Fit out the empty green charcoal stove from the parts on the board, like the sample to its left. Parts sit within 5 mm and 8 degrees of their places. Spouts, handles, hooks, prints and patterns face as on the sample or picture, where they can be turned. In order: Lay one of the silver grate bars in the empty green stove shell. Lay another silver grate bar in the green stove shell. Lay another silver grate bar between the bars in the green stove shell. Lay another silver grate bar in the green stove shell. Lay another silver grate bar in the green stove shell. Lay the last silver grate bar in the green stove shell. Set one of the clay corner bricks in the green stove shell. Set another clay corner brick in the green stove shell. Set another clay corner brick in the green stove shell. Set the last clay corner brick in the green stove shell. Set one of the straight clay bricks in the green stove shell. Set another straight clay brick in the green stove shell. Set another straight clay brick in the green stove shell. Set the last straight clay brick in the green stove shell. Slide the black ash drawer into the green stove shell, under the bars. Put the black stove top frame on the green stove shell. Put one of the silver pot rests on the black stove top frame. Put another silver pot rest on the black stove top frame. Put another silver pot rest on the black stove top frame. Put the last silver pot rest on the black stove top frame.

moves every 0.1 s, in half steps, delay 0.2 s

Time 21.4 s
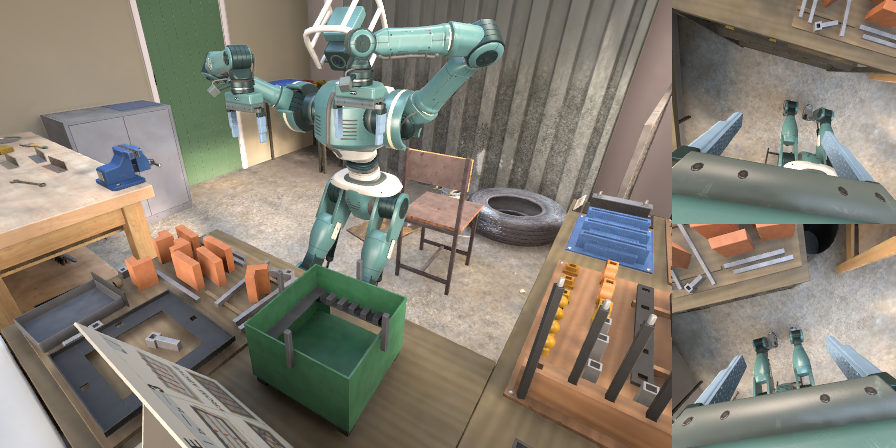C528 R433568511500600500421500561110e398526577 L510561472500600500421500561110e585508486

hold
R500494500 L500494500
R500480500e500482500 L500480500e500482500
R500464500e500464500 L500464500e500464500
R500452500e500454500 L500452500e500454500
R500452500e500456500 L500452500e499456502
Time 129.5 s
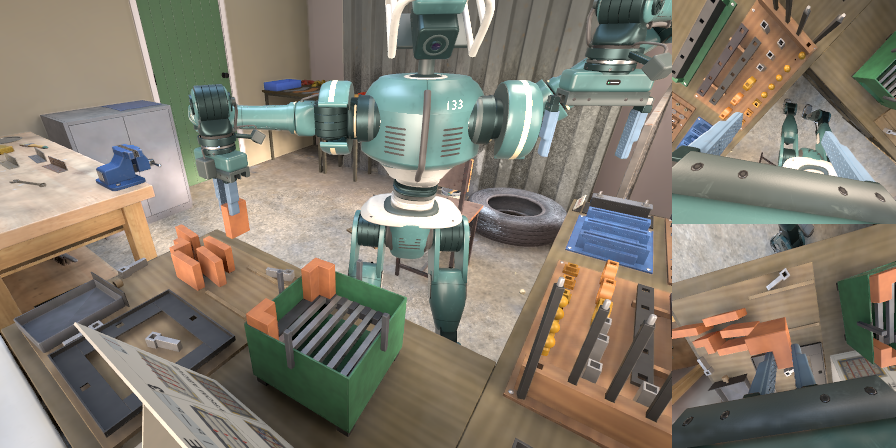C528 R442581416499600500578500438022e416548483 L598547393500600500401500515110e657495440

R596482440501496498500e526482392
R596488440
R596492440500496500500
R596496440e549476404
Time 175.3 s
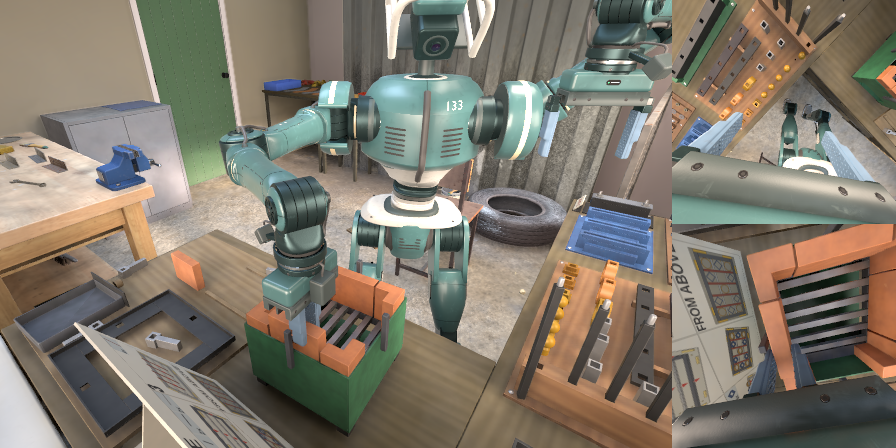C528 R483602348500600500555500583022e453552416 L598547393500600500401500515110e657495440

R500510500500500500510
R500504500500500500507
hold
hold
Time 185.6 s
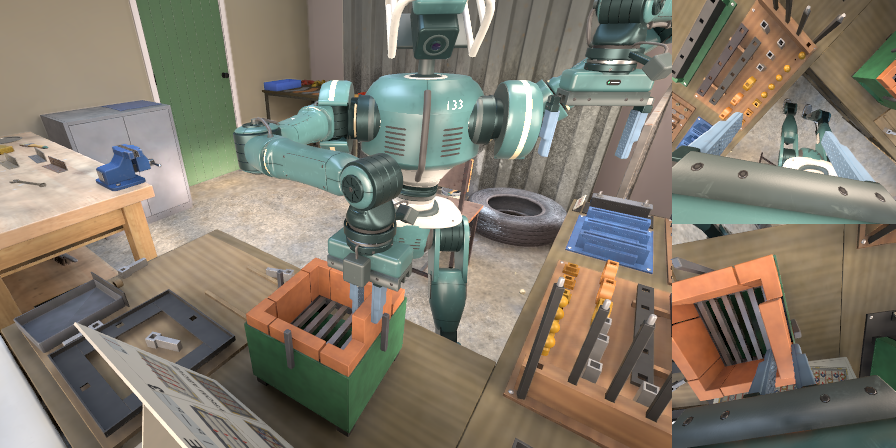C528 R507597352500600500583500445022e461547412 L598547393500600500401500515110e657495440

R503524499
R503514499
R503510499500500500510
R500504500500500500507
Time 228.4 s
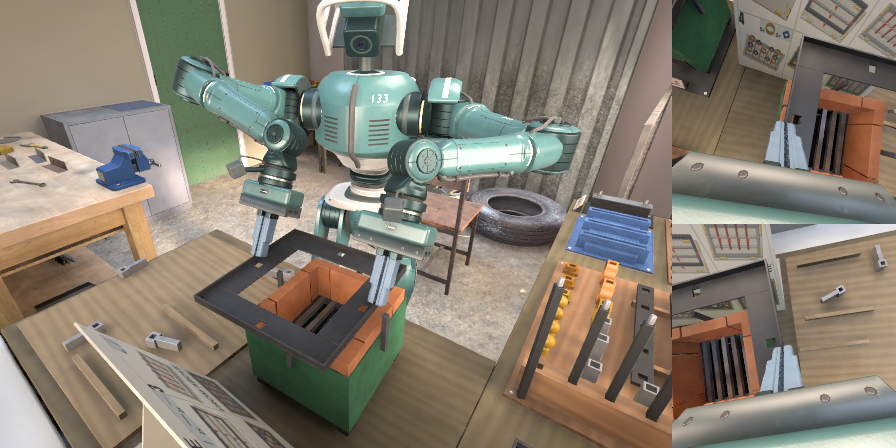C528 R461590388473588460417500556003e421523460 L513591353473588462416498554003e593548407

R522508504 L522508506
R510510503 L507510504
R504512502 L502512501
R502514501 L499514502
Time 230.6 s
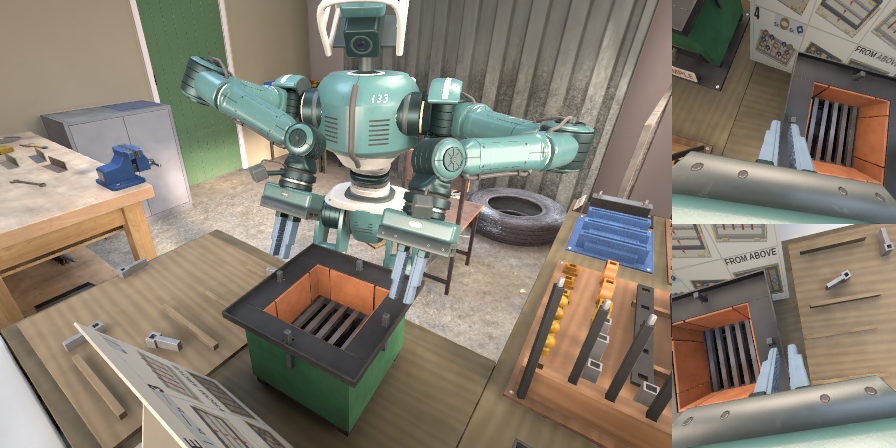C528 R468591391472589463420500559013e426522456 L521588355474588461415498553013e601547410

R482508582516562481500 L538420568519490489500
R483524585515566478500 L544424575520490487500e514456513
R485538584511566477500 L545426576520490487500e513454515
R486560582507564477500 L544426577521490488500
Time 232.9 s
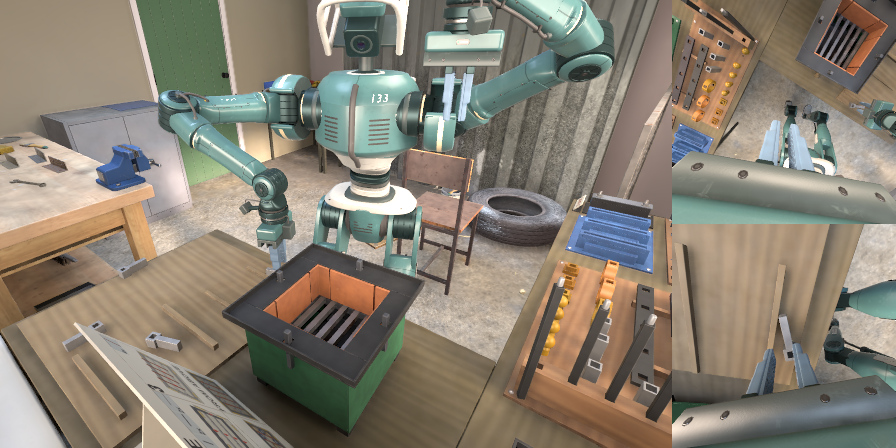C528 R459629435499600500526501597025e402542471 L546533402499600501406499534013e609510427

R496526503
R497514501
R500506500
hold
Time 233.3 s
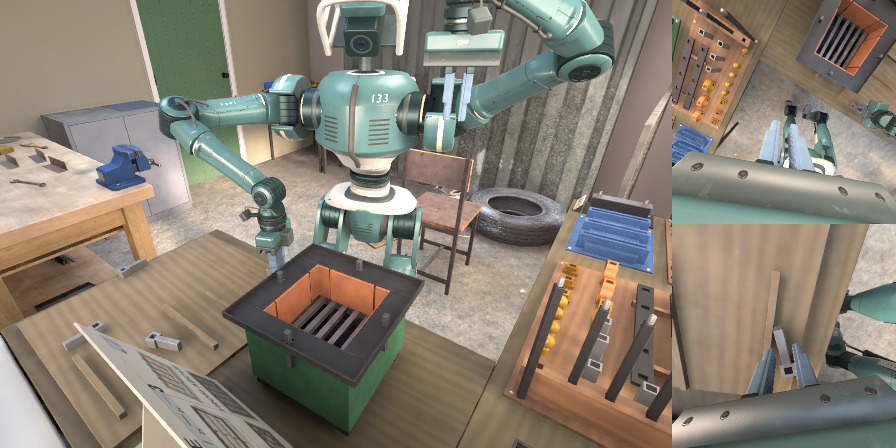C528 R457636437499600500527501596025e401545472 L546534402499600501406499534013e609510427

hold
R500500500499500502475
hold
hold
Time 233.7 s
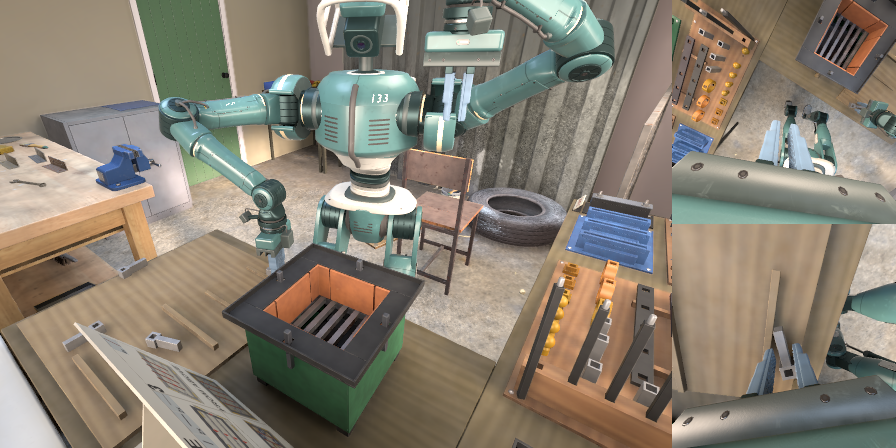C528 R457637437499600500527501596025e401546472 L546534402499600501406499534013e609510427

hold
hold
hold
hold
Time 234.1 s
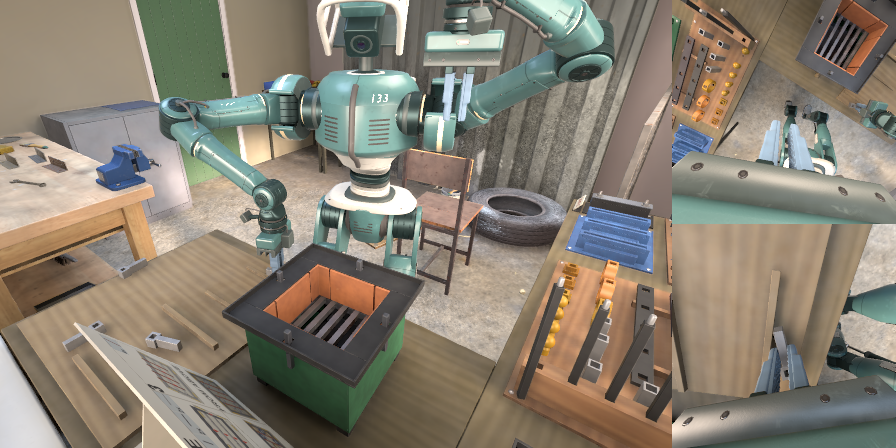C528 R457637437498600499527501596011e401546471 L546533402499600501406499534013e609510427

hold
R500486500
R500468500
R500438500
R500414500
R500400500e493444523
R500394500e494442526
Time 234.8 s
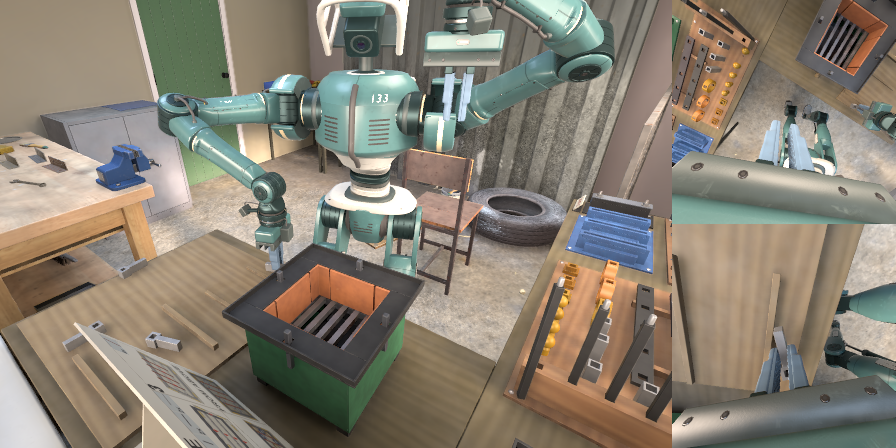C528 R457632437498600499527501596011e400542473 L546534402499600501406499534013e609510427

R501392498e496444527
R501392498e498448526
R500404500e499456524
R500416500e498466521
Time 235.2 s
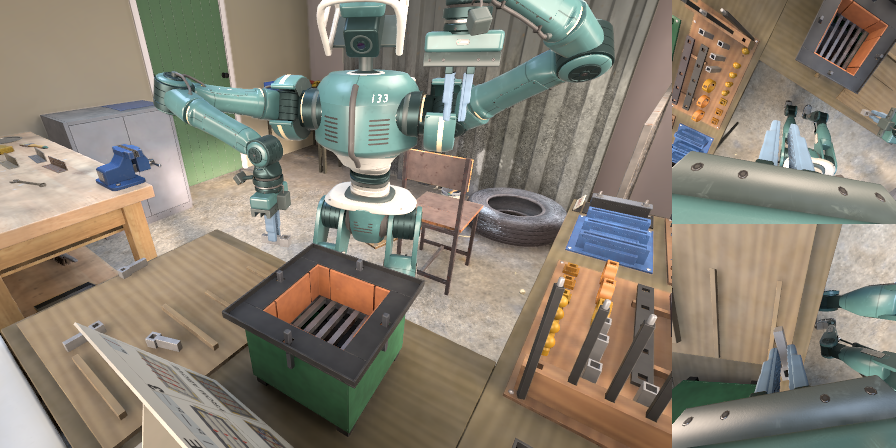C528 R457611438499600499527501596011e399530479 L546534402499600501406499534013e609510427

R498436499e501474516
R498452499
R500472500
R501486498
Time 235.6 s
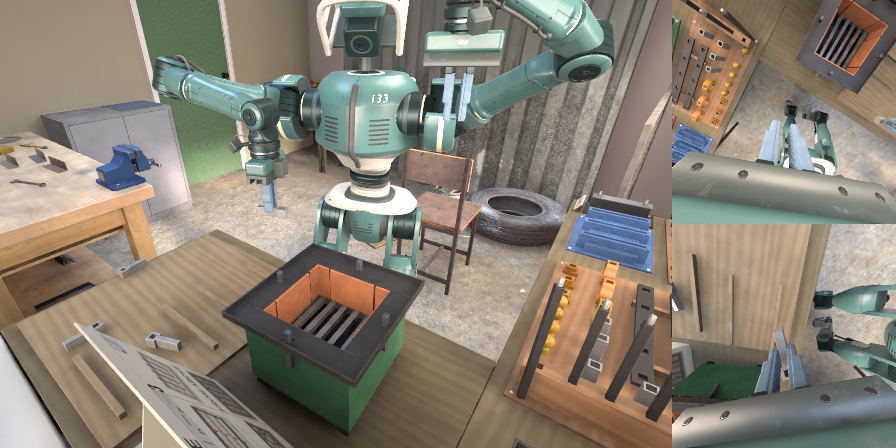C528 R457590438499600499527501596011e399523483 L546534402499600501406499534013e609510427

R501494498
hold
hold
hold
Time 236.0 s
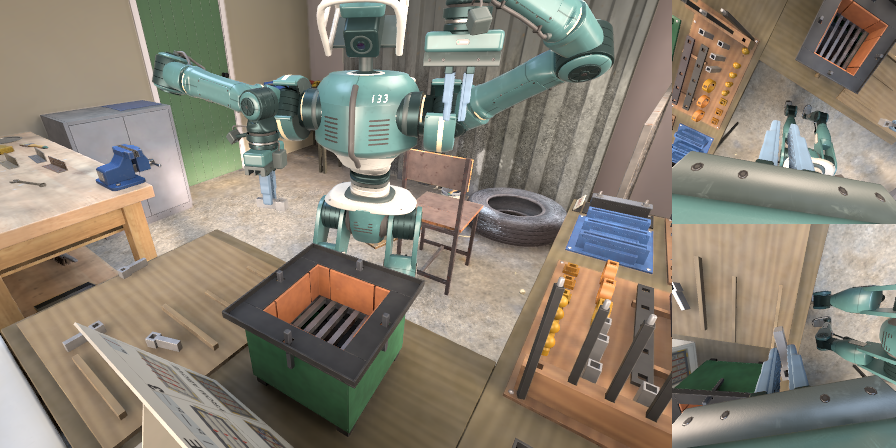C528 R457586438499600499527501596011e399521484 L546533402499600501406499534013e609510427

hold
hold
R500500500
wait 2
R500500500 B500500503
B500500513
B500500528
B500500543
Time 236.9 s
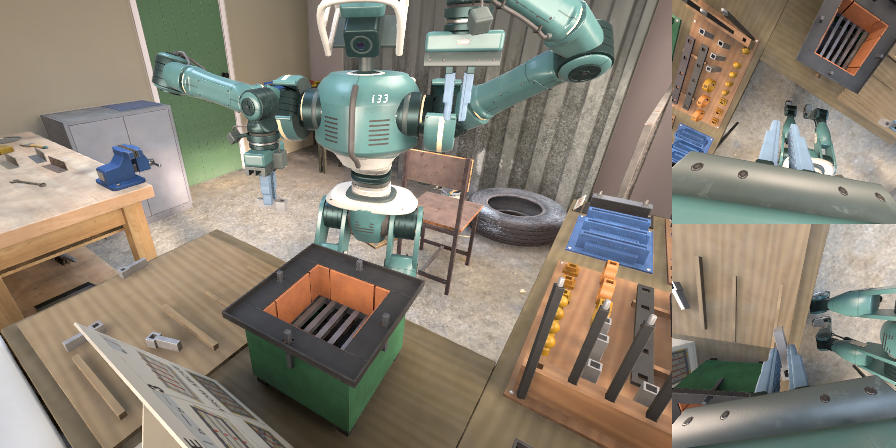C528 R458586437499600499527501596011e399521483 L547533402499600501406499533013e610510427

B500500554
B500500564
B500499571
B500499575
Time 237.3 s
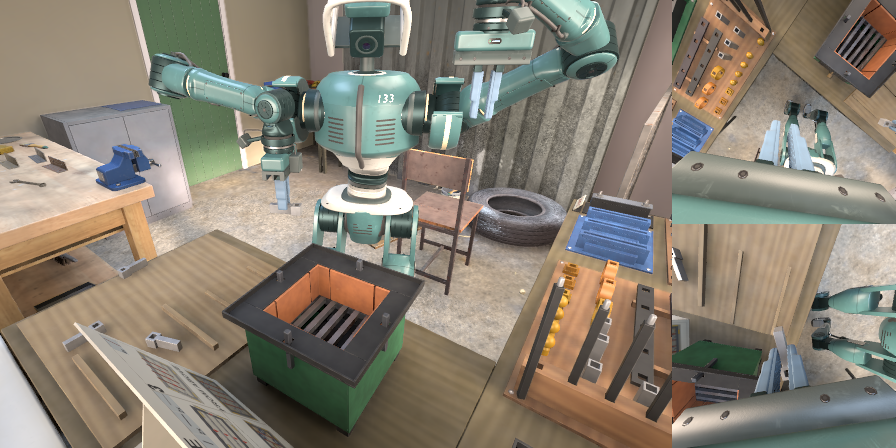C528 R468586430499600499514501599011e403521470 L562534407499600501402499520013e619510438

B500500575
B500500572
B500500566
B500500557
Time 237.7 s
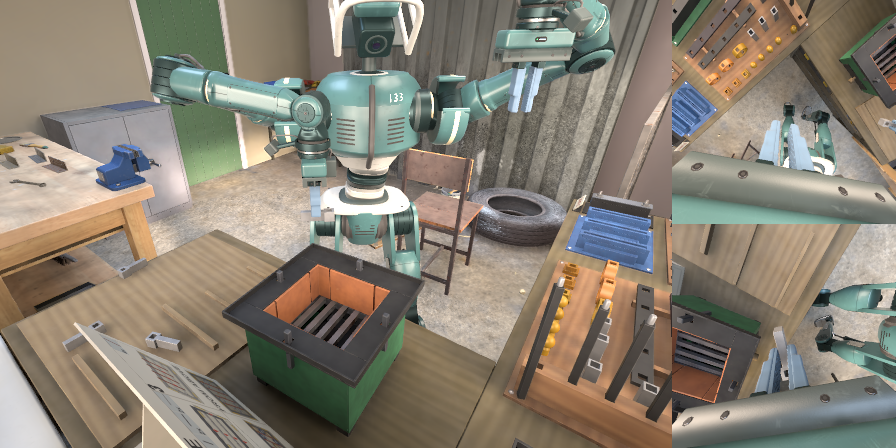C528 R487586420499600499492501600011e415521446 L583533418499600500400499499013e632510461

B500500546
B500500532
B500500518
hold
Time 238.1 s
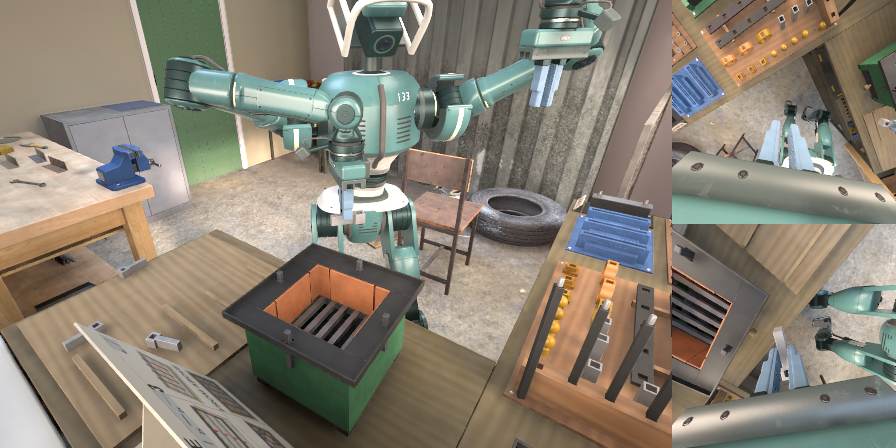C528 R501586417499600499477501597011e428521429 L596534429499600500401499484013e639510481

hold
hold
hold
hold
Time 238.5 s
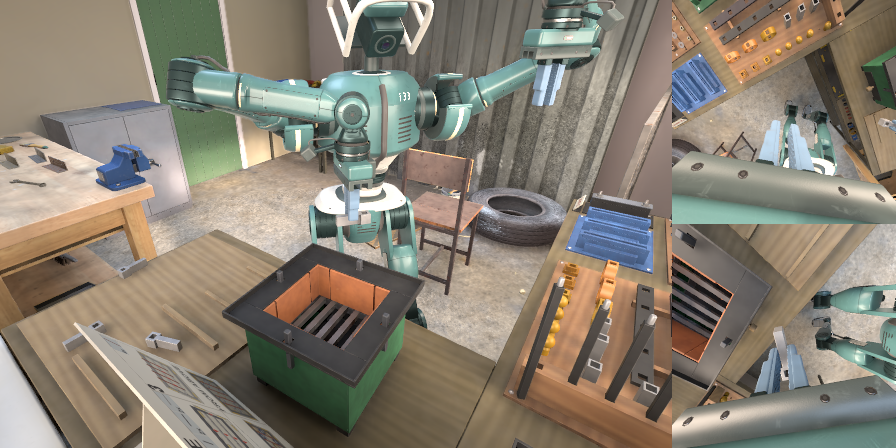C528 R504586416499600499474501597011e431521426 L599533431499600500402499481013e640510485

R498498486500492500500
R495498469500482500500
R492500443500468500500
R492500420500454500500
R490498406500446500500
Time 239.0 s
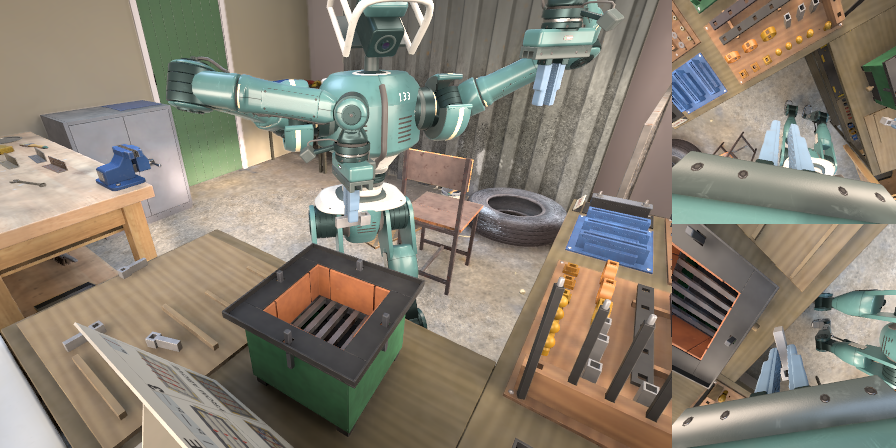C528 R504586413499600499469501595011e430522426 L599533431499600500402499481013e640510484

R489498399500444500500
R488500405500446500500e520512486
R490500420498452499500e522508486
R492506438498462499500e517512488
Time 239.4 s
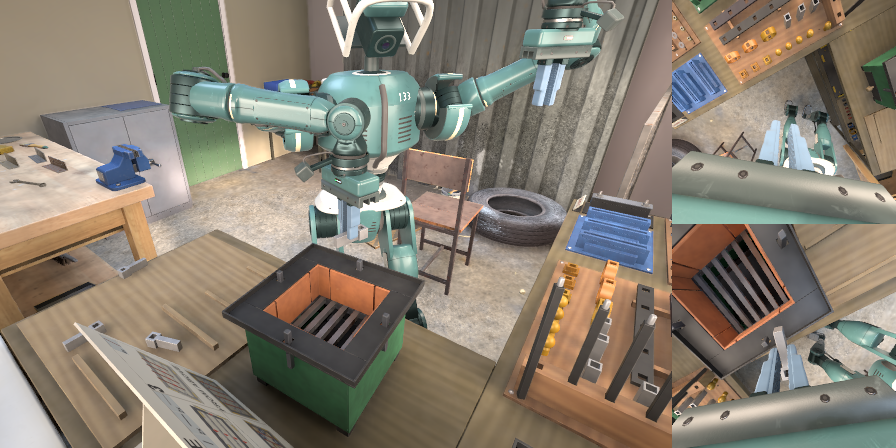C528 R501586394499600500437500578011e432527423 L599533431499600500402499481013e640510484

R495512460498476499500e513510491
R497514479500486500500
R500510491
hold
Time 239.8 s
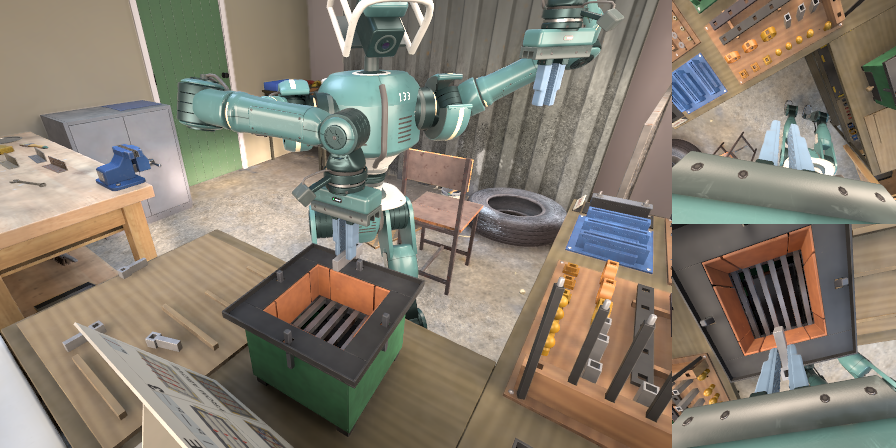C528 R500587382500600500419500559011e436529421 L599534431499600500402499481013e640510484

hold
hold
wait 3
R505502509
R510506516
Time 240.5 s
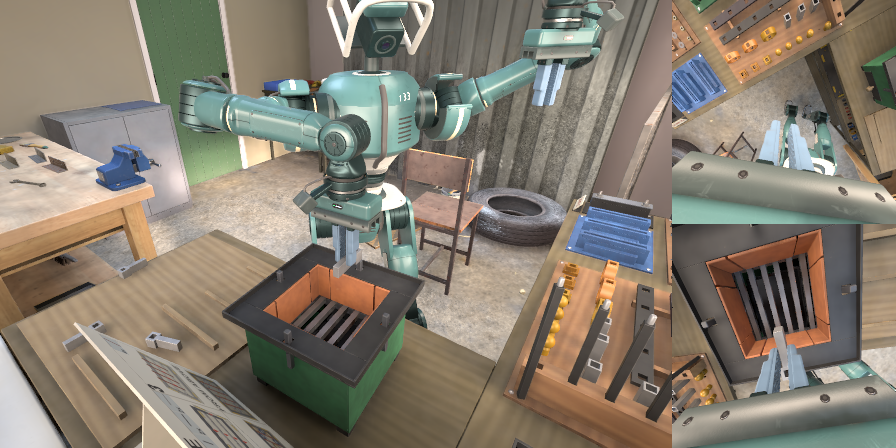C528 R500589380500600500417500555011e436529420 L599533431499600500402499481013e640510484

R514508522
R514508522
R510510516
R505510507
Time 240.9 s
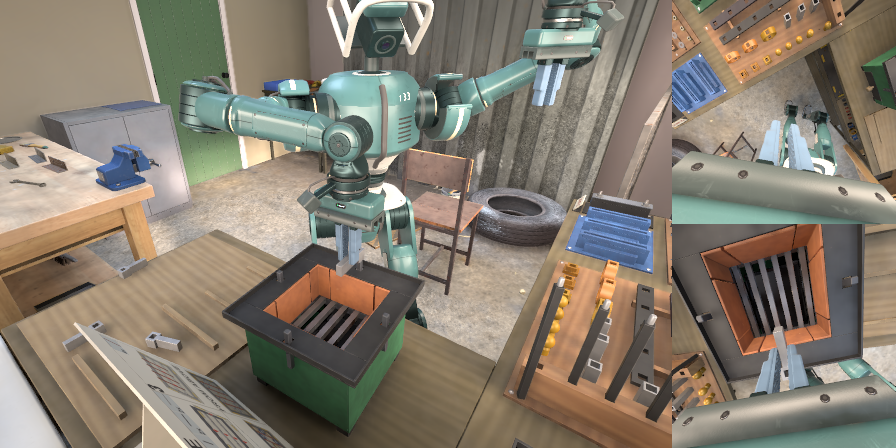C528 R501590382500600499417500555011e436530420 L599533431499600500402499481013e640510484

R502512501
R500512500
R500516500
R500518500
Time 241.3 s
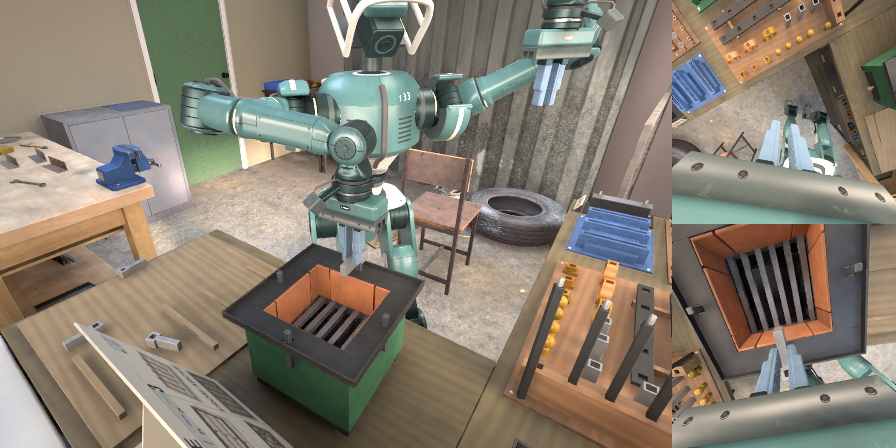C528 R503592384500600499417500555011e437530420 L599533431499600500402499481013e640510484

R500516500
R500510500500500500510
R500504500500500500507
R500502500
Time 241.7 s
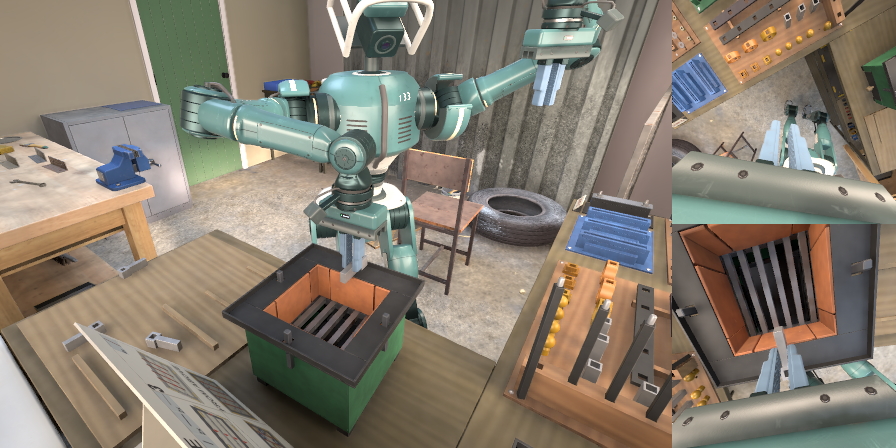C528 R503596384500600499417500555011e437532419 L599533431499600500402499481013e640510484

hold
hold
hold
R499486502
R496472500500502500500
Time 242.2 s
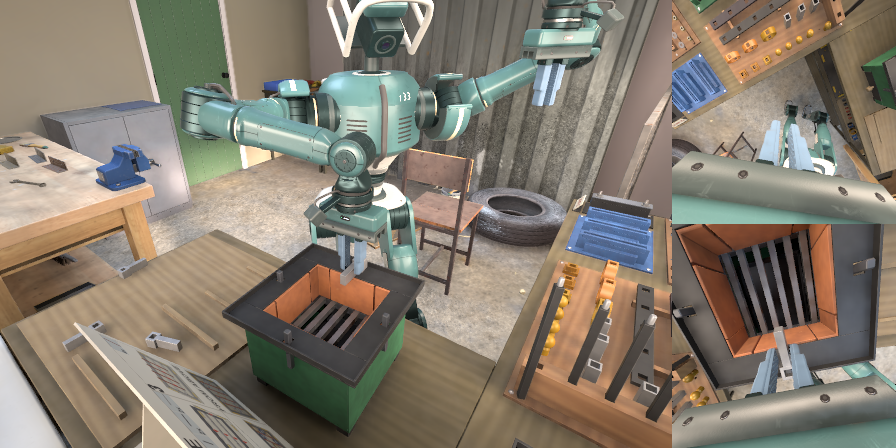C528 R503597384500600499417500555018e437532419 L599533431499600500402499481013e640510484

R476464499500510500500
R453468497499518502507
R427480495500528500500
R409494495500534500500
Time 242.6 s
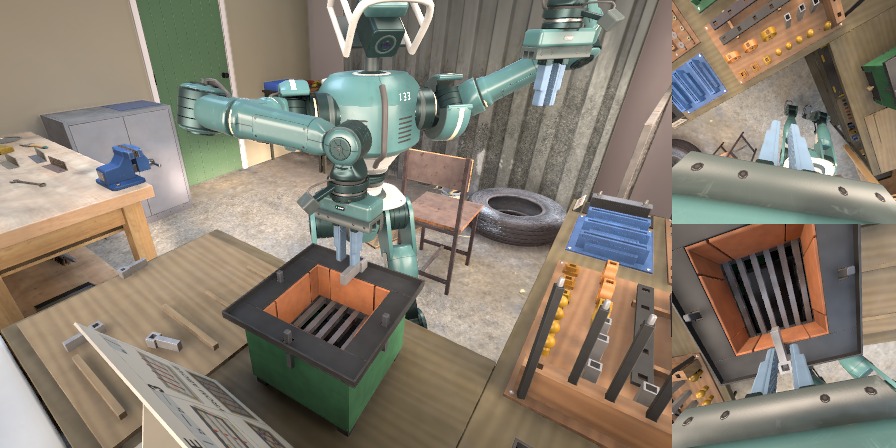C528 R499591384499600499420500559019e435531420 L599534431499600500402499481013e640510484

R398500495500538500500e432504543
R397500496500538500500e435504546
R398498495500538500500
R398500495499538502500
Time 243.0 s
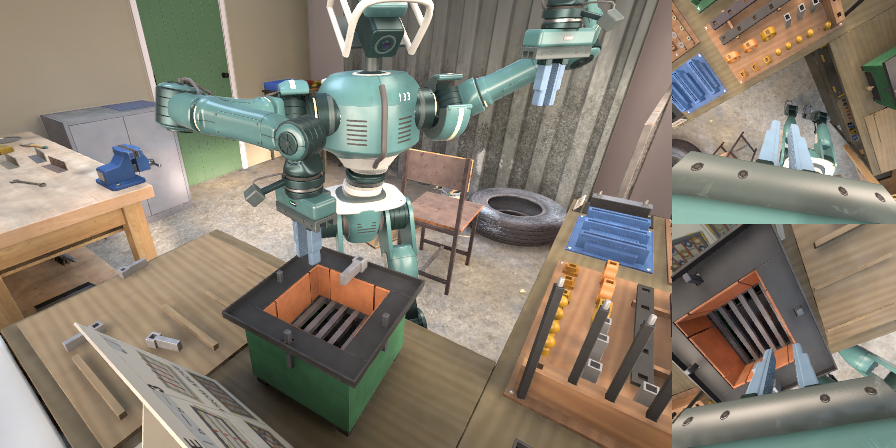C528 R483590383500600499434500575025e422531428 L599534431499600500402499481013e640510484

R400500495499538502500
R398504495500538500500
R398514495500538500500
R398530495502538501500
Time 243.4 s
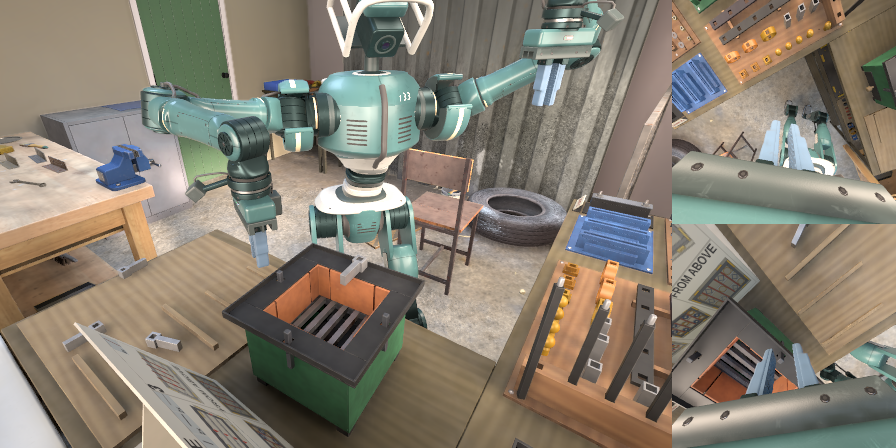C528 R458589382500600499461501592025e410534438 L599534431499600500402499481013e640510484

R404548495502536501500e471518537
R409562495499534502500
R415568496499532502500
R417574497500532500500
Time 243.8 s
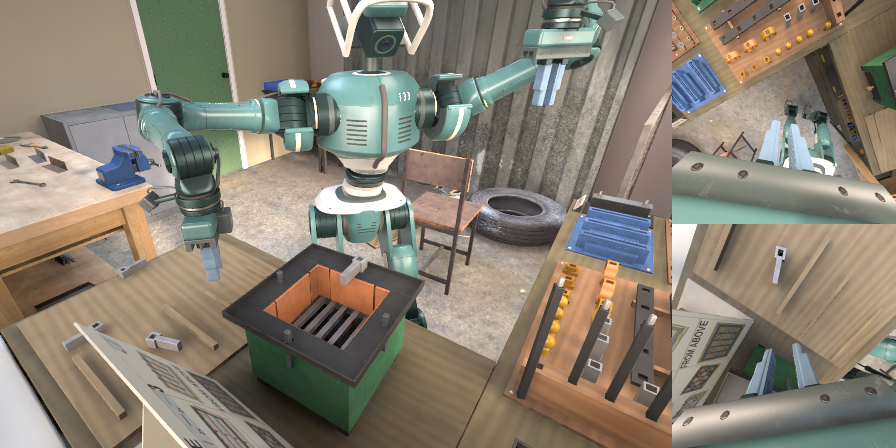C528 R440595382500600500484500599025e402539447 L599533431499600500402499481013e640510484

R418574495500532500500
R419574496499530502500
R428570498499528502500
R437562496497524501500
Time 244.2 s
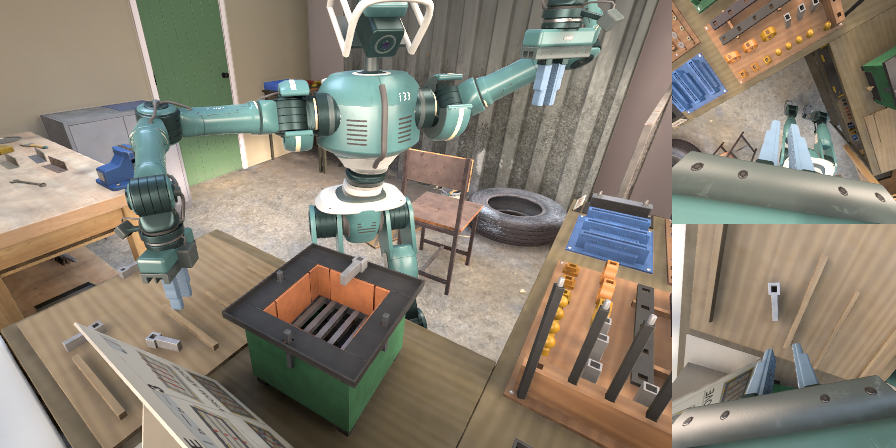C528 R420613381500600500511500599025e399544451 L599533431499600500402499481013e640510484

R457550497498516499500
R476540499500508500500
R491526500
R496516498
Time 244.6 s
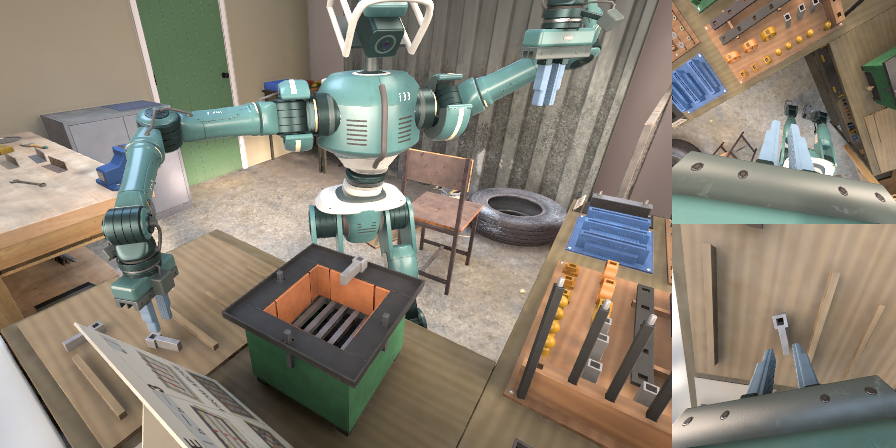C528 R408625380500600500526501597025e398547452 L599533431499600500402499481013e640510484

hold
hold
R500500500500502500500
hold
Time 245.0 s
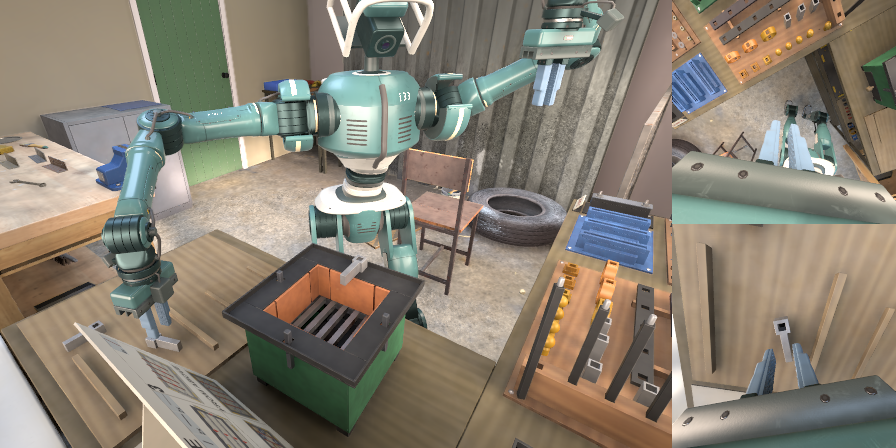C528 R407628380499600500526501597025e399548451 L599533431499600500402499481013e640510484

hold
R501514503500504500500
R502530505500506500500
R503542504
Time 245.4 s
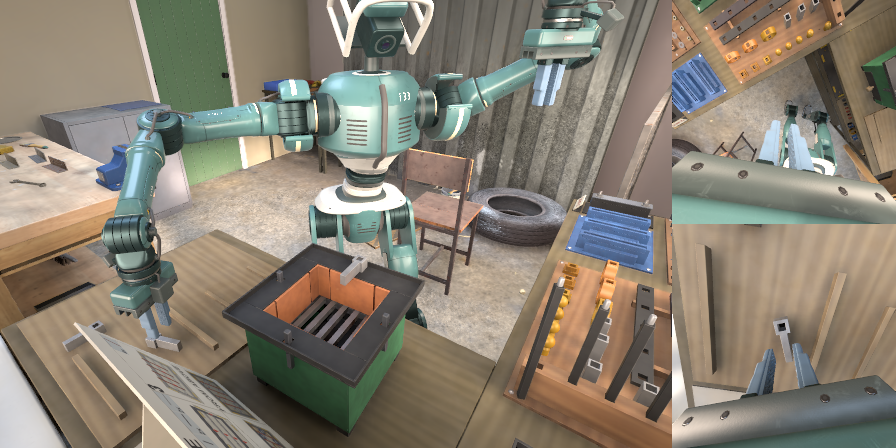C528 R407628380499600500527501596025e399548451 L599533431499600500402499481013e640510484

R502542501500502500500
R500532500
R500518500
hold
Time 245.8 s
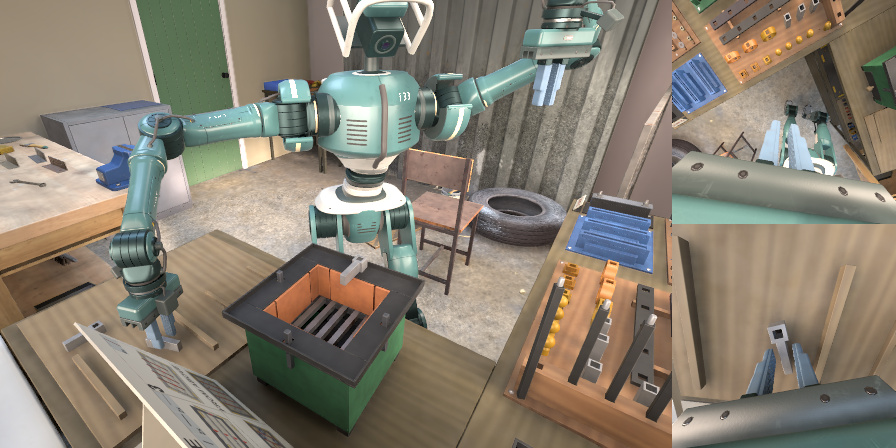C528 R408637381499600500530500595025e400550449 L599533431499600500402499481013e640510484

hold
R500500500498500499475
hold
R500500500500500500500
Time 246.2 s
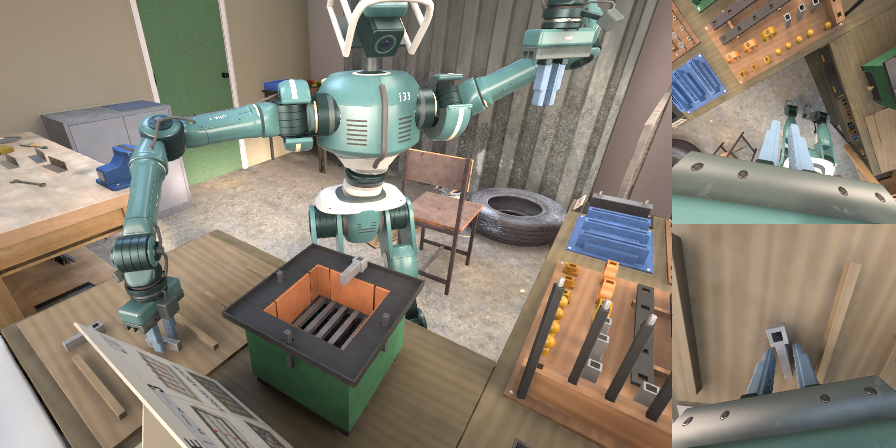C528 R408638380499600500530501595025e400551448 L599533431499600500402499481013e640510484

hold
hold
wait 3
R500484500e496490503
R500466500e493486510
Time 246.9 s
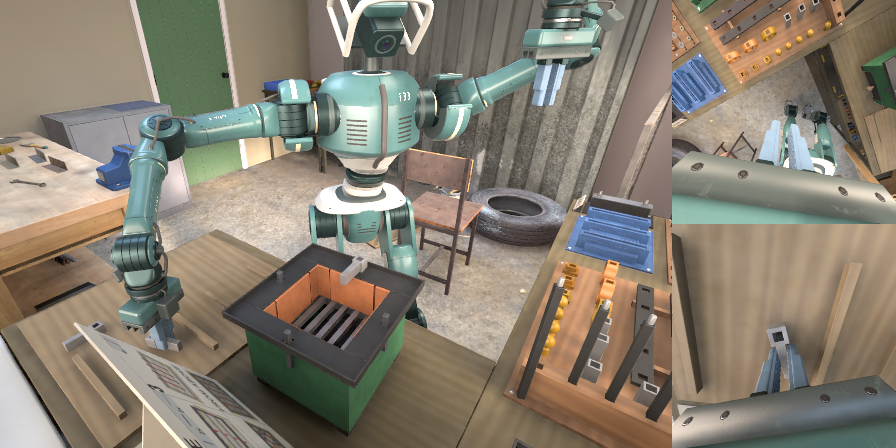C528 R408638380499600499530501595011e400551448 L599533431499600500402499481013e640510484

R503434499e491482518
R509410500500502500500e488482521
R532400498500504500500e492478516
R553406497500506500500
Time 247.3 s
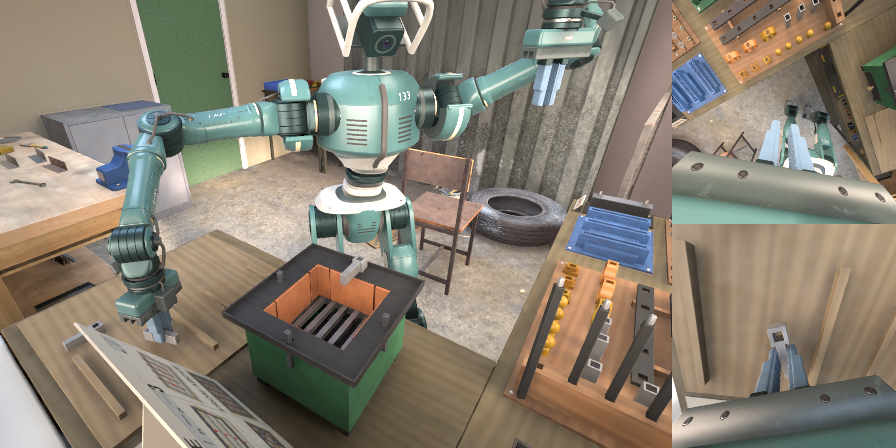C528 R407633381499600499530501595011e399548450 L599533431499600500402499481013e640510484

R569410496500508500500
R573414496502508501500
R578416496500508500500
R580418495501510498500
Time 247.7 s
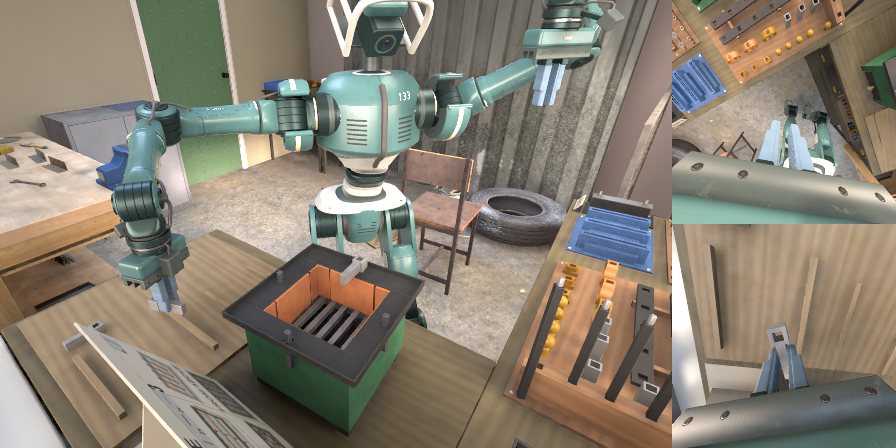C528 R417611380499600499534501594011e398544452 L599534431499600500402499481013e640510484

R585426495501510498500
R592434494500510500500e533462460
R601456494500512500500
R607472495500512500500
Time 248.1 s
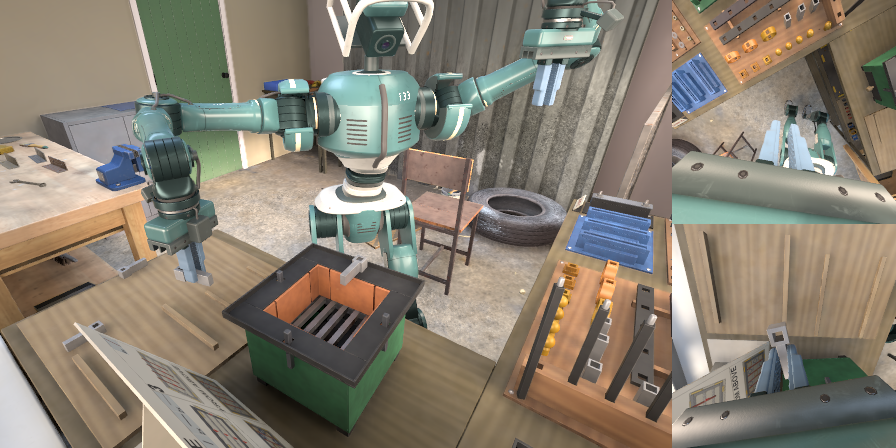C528 R434594379500600499540501592011e402539447 L599533431499600500402499481013e640510484

R612490495500512500500
R610496494501512498500
R604500493501512498500
R592502494500510500500e553484459
